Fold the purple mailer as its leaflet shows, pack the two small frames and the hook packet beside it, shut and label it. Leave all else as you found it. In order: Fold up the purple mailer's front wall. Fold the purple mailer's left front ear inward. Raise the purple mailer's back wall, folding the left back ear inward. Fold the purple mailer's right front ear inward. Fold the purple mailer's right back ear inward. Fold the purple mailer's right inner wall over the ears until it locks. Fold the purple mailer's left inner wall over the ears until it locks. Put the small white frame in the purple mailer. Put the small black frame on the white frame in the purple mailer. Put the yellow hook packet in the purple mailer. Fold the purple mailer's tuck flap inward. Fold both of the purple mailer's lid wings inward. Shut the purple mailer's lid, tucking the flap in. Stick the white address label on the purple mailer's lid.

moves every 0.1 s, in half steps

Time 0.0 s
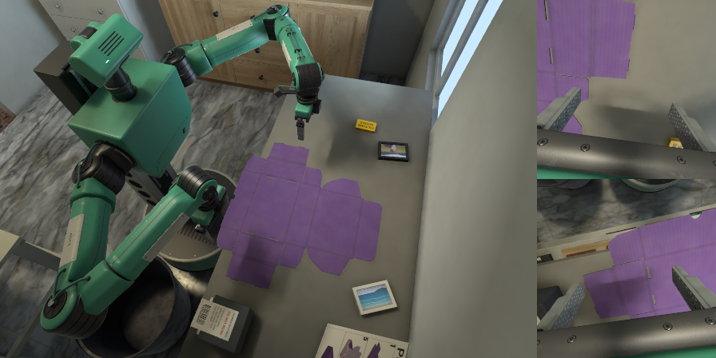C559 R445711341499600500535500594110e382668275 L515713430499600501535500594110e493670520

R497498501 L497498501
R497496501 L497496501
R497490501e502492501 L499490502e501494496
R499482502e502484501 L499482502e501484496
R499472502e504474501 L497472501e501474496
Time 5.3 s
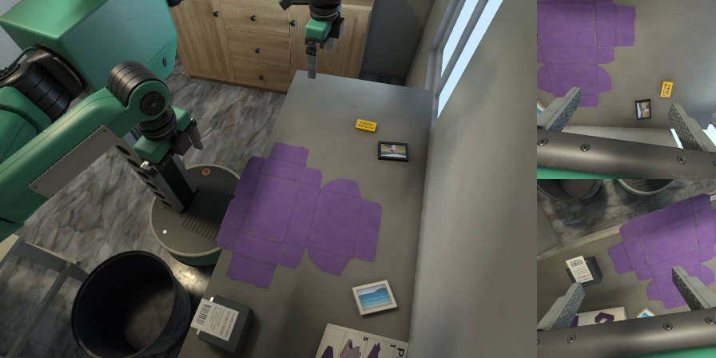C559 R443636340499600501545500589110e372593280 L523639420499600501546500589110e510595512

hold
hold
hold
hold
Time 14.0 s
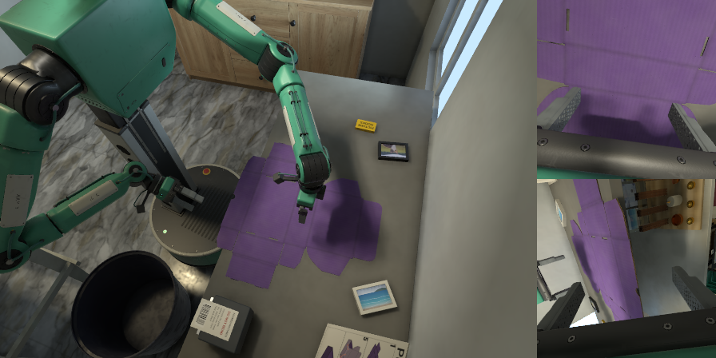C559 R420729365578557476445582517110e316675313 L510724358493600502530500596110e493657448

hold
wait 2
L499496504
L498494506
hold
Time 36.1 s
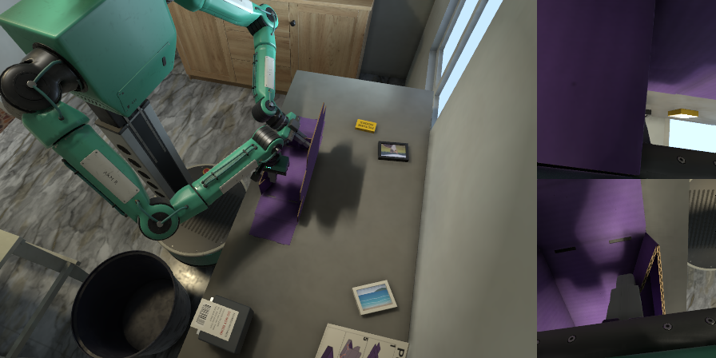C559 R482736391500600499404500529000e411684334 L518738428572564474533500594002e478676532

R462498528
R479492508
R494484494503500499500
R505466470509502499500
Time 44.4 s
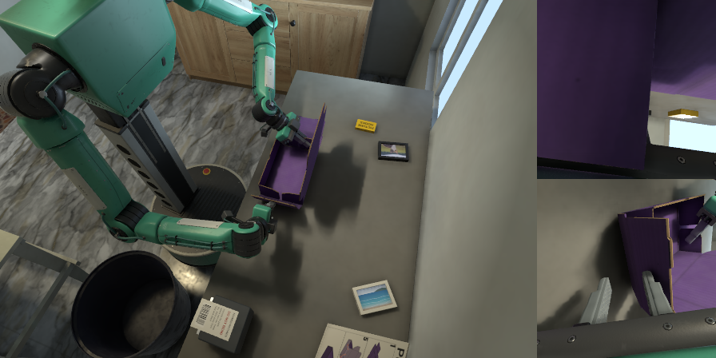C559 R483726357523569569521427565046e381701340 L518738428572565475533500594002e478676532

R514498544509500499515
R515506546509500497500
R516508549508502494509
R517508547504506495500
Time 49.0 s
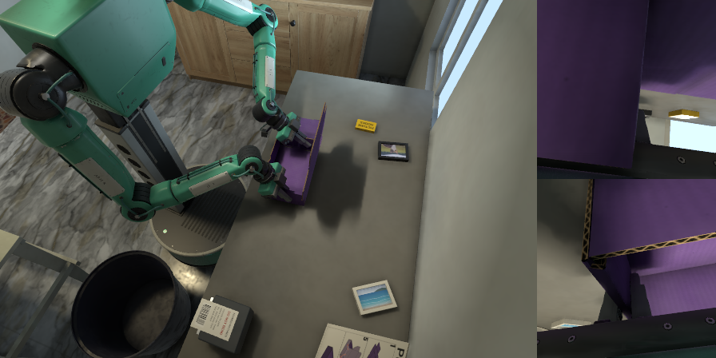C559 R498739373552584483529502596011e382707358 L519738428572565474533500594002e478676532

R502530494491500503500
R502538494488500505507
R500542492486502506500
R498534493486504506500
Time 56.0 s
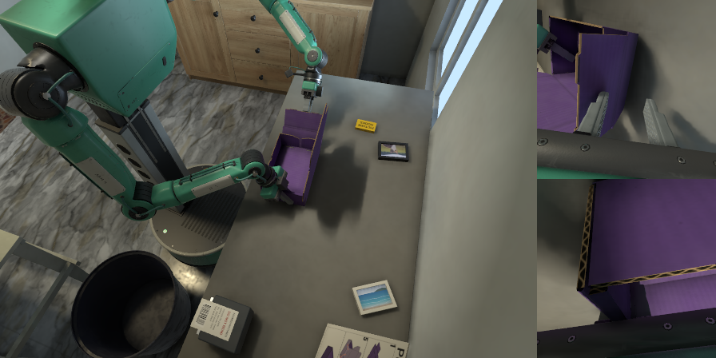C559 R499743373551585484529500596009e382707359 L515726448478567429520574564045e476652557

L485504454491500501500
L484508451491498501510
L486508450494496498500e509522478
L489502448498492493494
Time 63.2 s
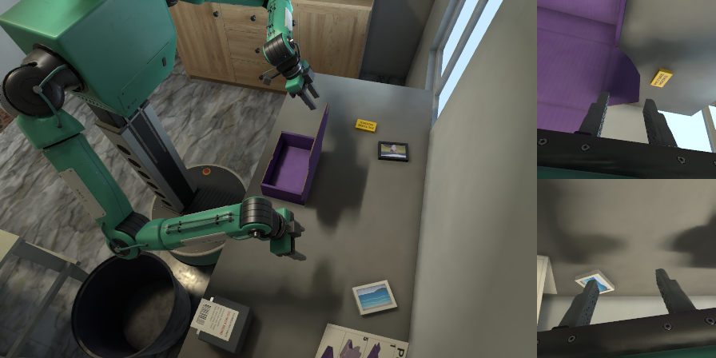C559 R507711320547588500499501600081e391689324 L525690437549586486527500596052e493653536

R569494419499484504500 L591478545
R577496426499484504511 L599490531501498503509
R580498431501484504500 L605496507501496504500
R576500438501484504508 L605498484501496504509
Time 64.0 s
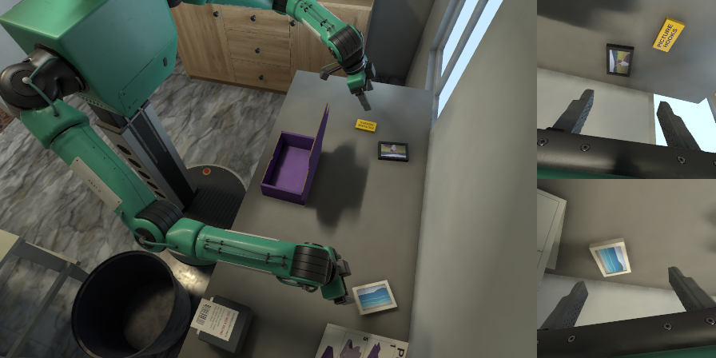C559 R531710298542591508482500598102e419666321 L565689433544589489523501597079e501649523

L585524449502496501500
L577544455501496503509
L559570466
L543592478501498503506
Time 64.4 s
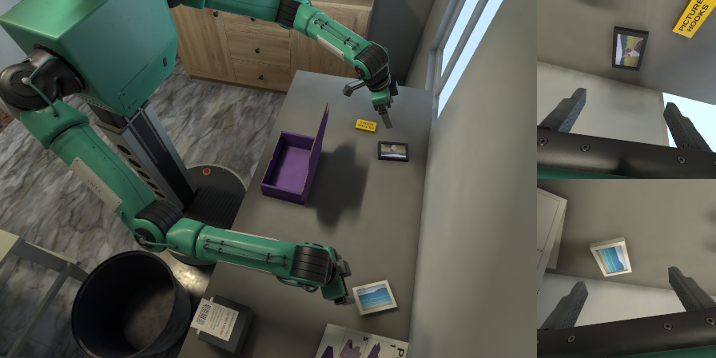C559 R531711297542590507482501598102e419666321 L582698423542590491521500598097e505651506

L523604488e495528448
L510606495500498500500
L503590499
L498568499
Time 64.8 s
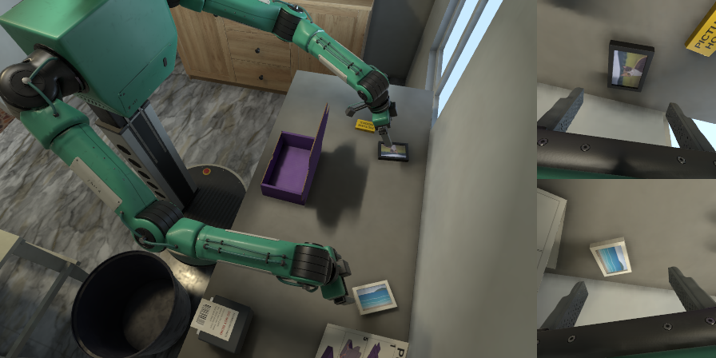C559 R531711297542590507482501598102e419667321 L586719422541591492520500598103e503658498

L500536500
L498516499
hold
hold
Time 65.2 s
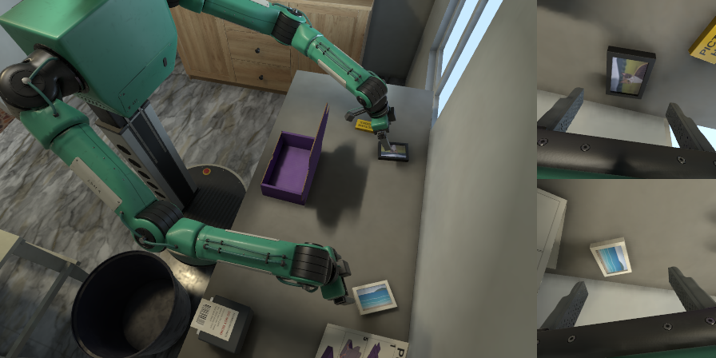C559 R531711297542590507482501598102e419666321 L586724422541591491520500598103e502660496

hold
hold
hold
R496496501 L497496503
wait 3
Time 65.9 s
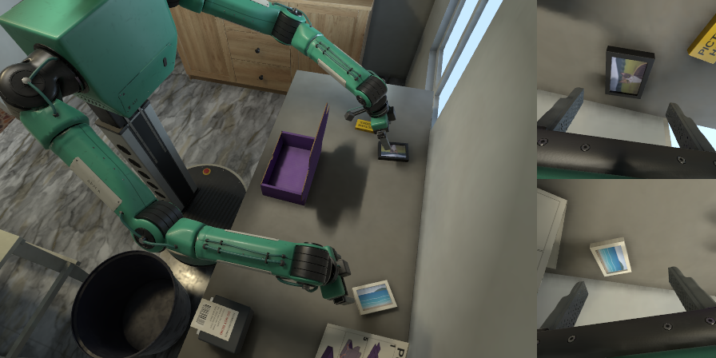C559 R531710297542590507482501598102e419667321 L586724422541591492520500598103e502660497

R492498498 L495498496 B501500501
R485498493500502500500 L493498489 B502501503
R477498487 L487498481500502500500 B503501506
R469498480500504500500 L483498474500504500500 B505502509
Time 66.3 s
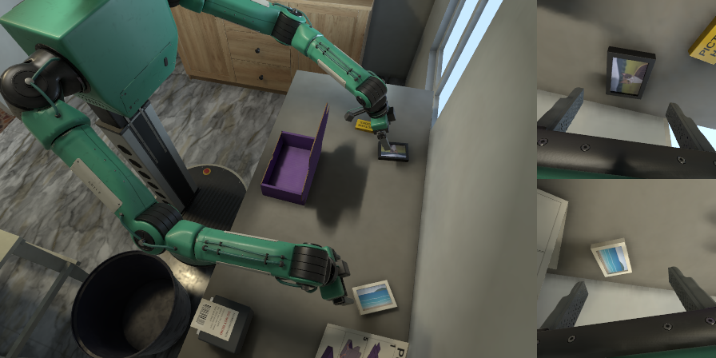C559 R531710297542591507482501598102e418668320 L585724422541591492519500598103e502660497

R458498474500506500500 L479498466500506500500 B507503512
R449498470500506500500 L476498457500506500500 B509504515
R442500465500506500500 L473498452500506500500 B510504517
R435498461500508500500 L468498446500508500500 B511504519
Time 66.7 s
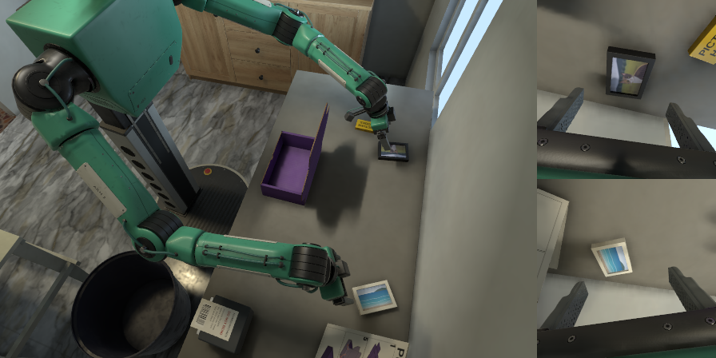C559 R531710297542590507482501598102e418672317 L586724422541591492519500598103e503661498

R428498457500508500500 L464498439500510500500e502498465 B512505521
R424498456500508500500 L463498436500510500500 B513506523
R424498454502510501500 L463496436500508500500 B513506523
R422500453502510501500 L461500436500508500500 B514505523
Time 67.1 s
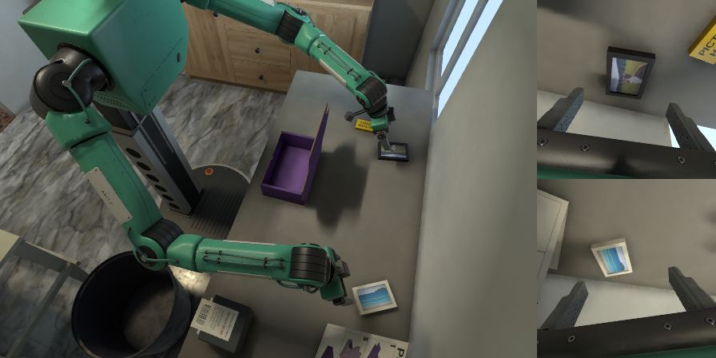C559 R531710297542590507482500598102e418676313 L586724422541591492519500598103e506661500

R420498452500510500500 L461498436500510500500 B514505523
R422500453500508500500 L463498436500510500500 B513506523
R428498457500508500500 L464498439500508500500 B512506522
R432496462500508500500 L465498445498508499500 B512505521
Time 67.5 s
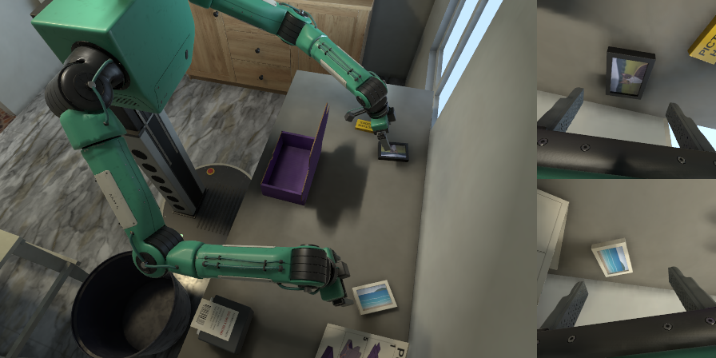C559 R531710297542590507482500598102e417678309 L586724421541591492519500598103e507663501

R438498464500508500500 L469498451498508499500 B511504519
R445500466500506500500 L474500456500506500500 B510504517
R454498471500506500500 L476498461500506500500e504496472 B508503514
R464498481 L482498471 B506502511
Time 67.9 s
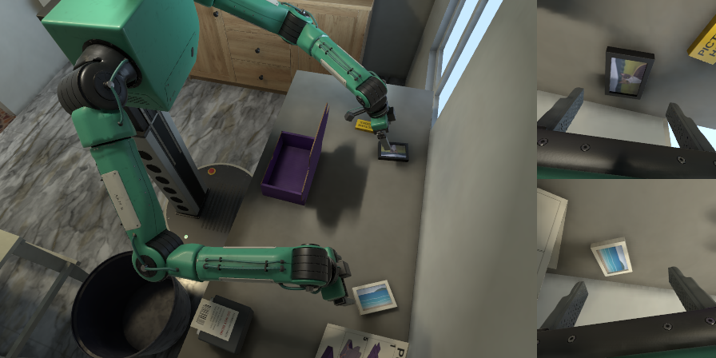C559 R531710297542590507482500598102e418679307 L586724422541591492519500598103e508664502

R473496487500502500500 L488496479500504500500 B504502508
R481498492 L489496488 B503502505
R490496497
hold
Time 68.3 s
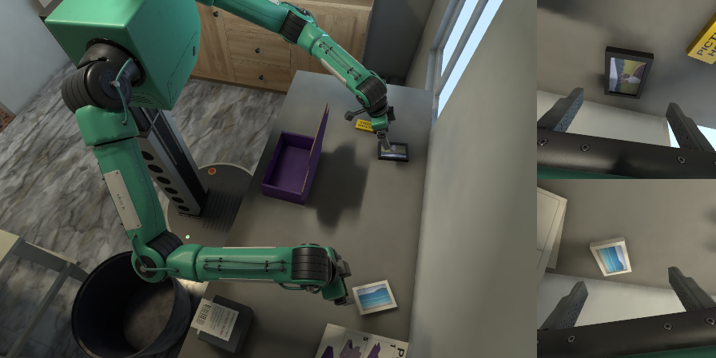C559 R531710297542590508481500598102e418678306 L586724422541591492520500598103e509664503

L499498502
hold
hold
hold
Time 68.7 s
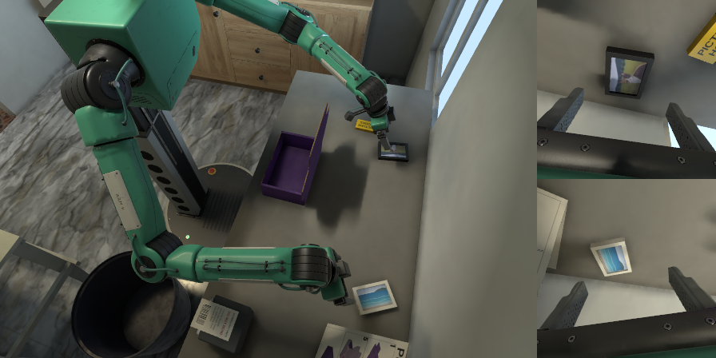C559 R531710297542590508481500598102e417678306 L586724422541591492520500598103e509664503

R511500493
R524506482500500500503
R540514473
R545518470500498500500
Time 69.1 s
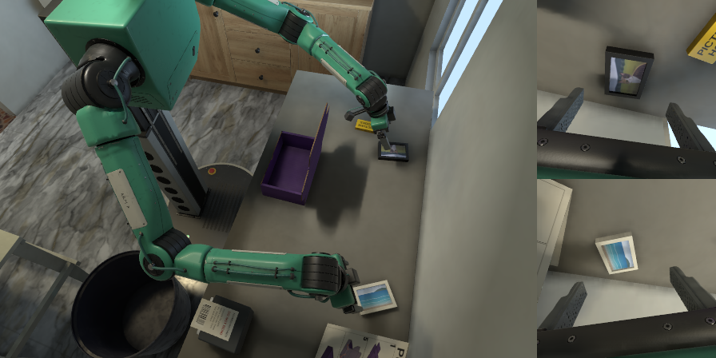C559 R537713293542590508481500598105e423677307 L586724422541591492519500598103e509664503

R536514478
R521508488
hold
hold
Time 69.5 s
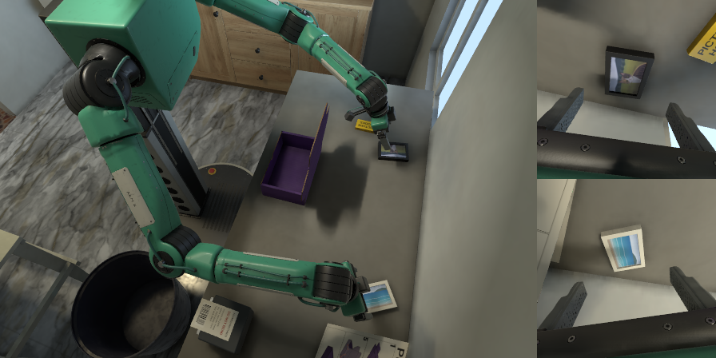C559 R541715290542590509480500598105e429676309 L586724422541591492520500598103e509664503

R497498503
hold
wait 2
R499496504
hold
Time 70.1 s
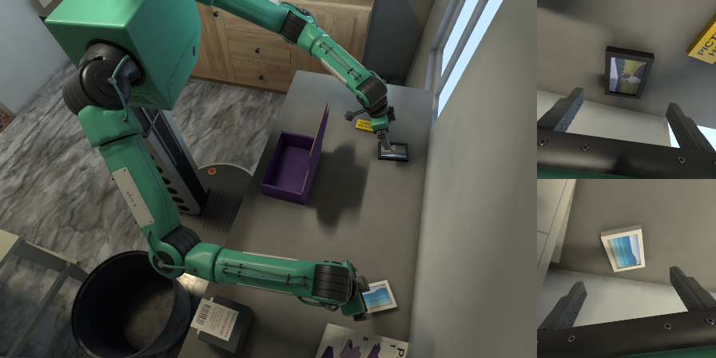C559 R541715290542590508481500598105e429676309 L586724422541591492520500598103e509664503

R501496504
hold
hold
hold
R503508503
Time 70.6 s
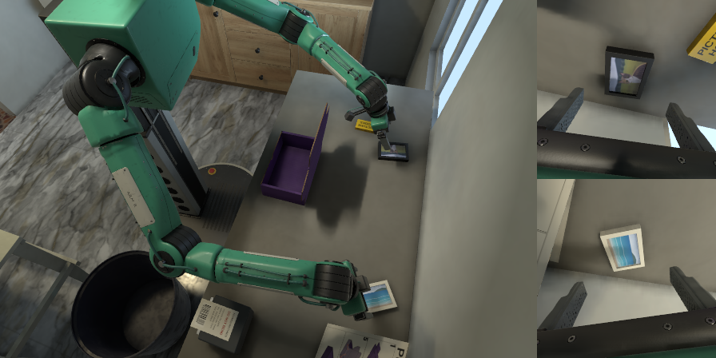C559 R542715290542590508481500598105e429676309 L586724422541591492520500598103e509664503

R511524505499500502497
R523548507
R531564508500498500500
R537576509
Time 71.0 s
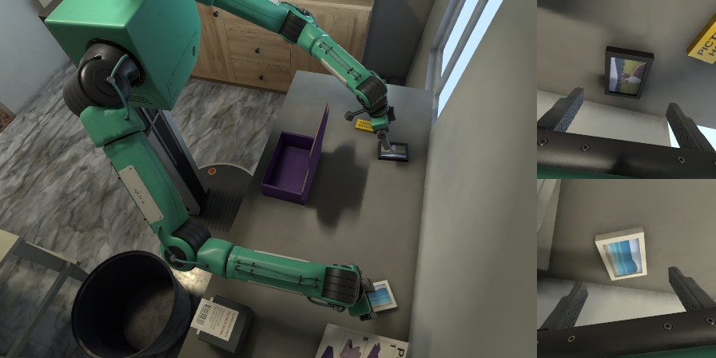C559 R547727291541591509480499598102e434677313 L586724422541591492520500598103e509664503

R537578509498500499496
R534572511498500499500
R528562511
R519544508
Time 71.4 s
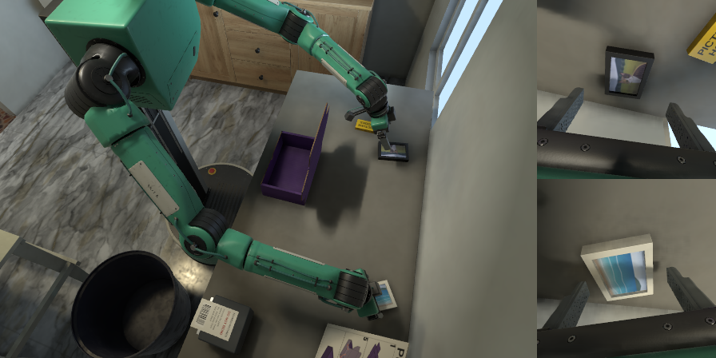C559 R555742292541591509479500598098e444677320 L586724422541591492520500598103e509664503

R511526505
R503510503
R501500503
hold
hold
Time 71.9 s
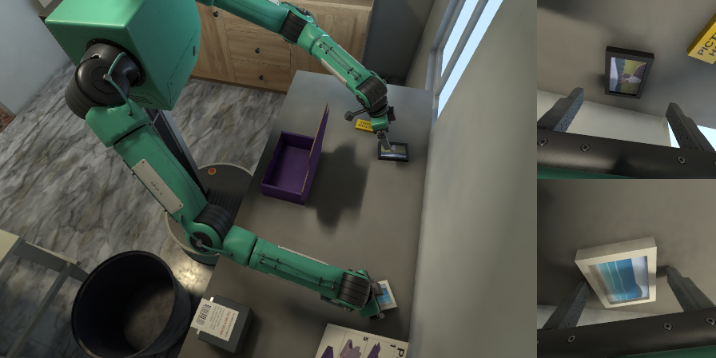C559 R556744293541591509479500598098e448676322 L586724422541591492520500598103e509664503

R497498503500500500494
hold
R497498503500500500494
R497496501
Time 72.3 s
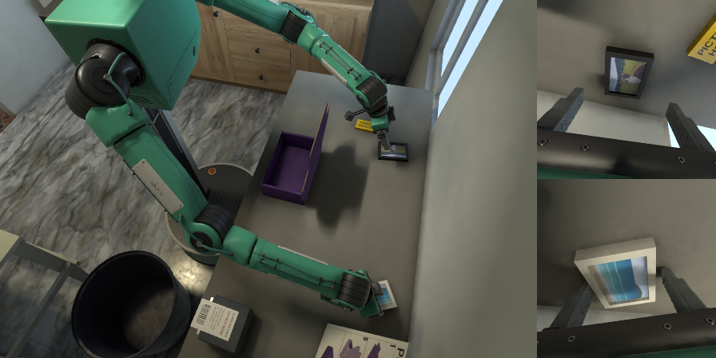C559 R556745293541591509479500598086e448676322 L586724422541591492519500598103e509664503

R497496501500500500494
hold
R497496503500500500494
hold
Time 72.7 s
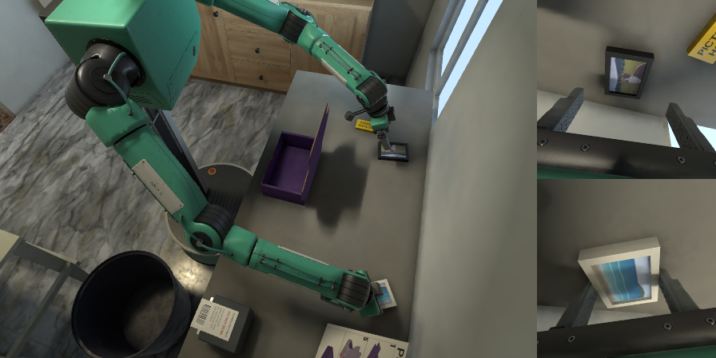C559 R556745293541591509479500598076e448676322 L586724422541591492520500598103e509664503

R497496501500500500494
hold
R497494503
R495480503
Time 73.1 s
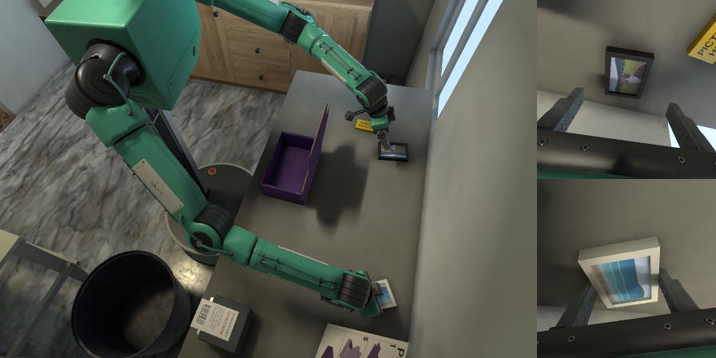C559 R556744292541591509479500598076e448676322 L586724422541591492520500598103e509664503

R489462501
R479434502498502499500
R464416508
R447414521500506500500
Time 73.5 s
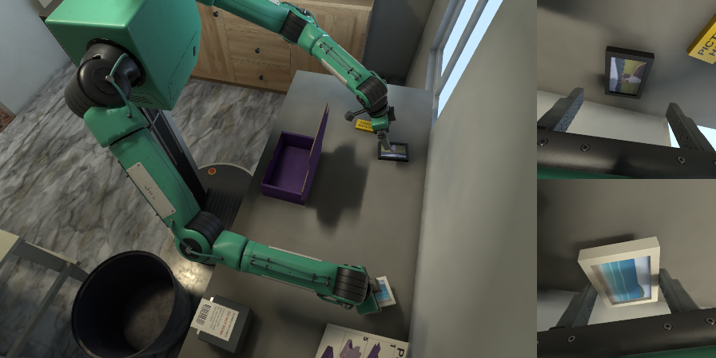C559 R553735293541591508480501598076e440678317 L586724422541591492520500598103e509664503

R434426536503508499500
R421448551503512499500
R412466561500512500500
R410482568500514500500
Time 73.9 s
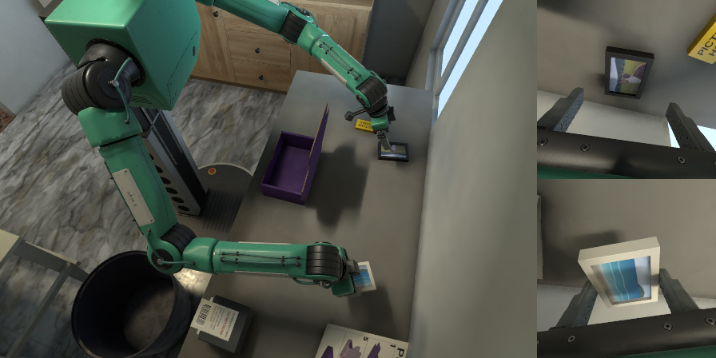C559 R536721302542591504488501599076e421683312 L586724422541591492520500598103e509664503

R409488570502514501500
R409494570502514501500
R409494572502512501500
R409496572502512501500
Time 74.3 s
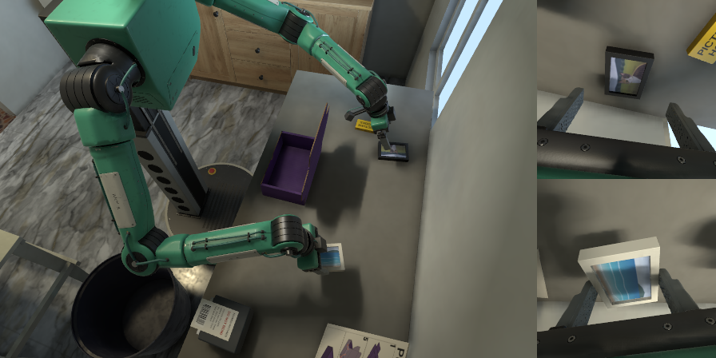C559 R518720317543590501498500600076e403688313 L586724422541591492520500598103e509664503

R409494572500514500500
R409494572499514502500
R411494573499514502500
R412496575502514501500
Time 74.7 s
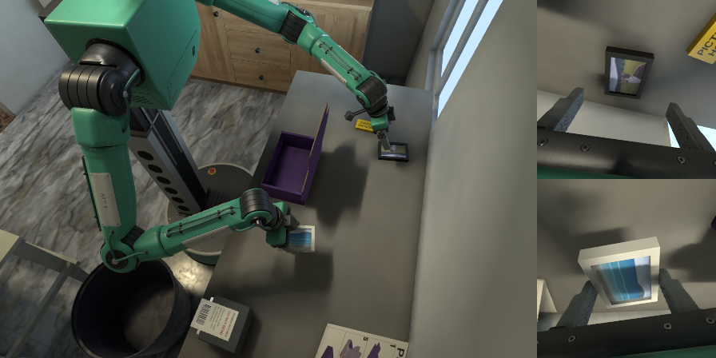C559 R499718332542591496508501600076e387690317 L586724422541591492520500598103e509664503

R418496582502514501500
R432496590500514500500
R453496598500514500500
R478498606500514500500
